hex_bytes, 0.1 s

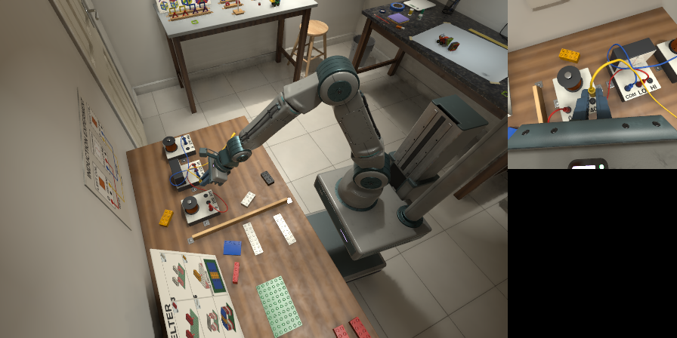R -190 818 522, -64 77 -6, -14 -3 99, 11. Base. Camera 957, 0 82 58, 100 0 0

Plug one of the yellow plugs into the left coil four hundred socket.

78180588B81680C807FFF800800800
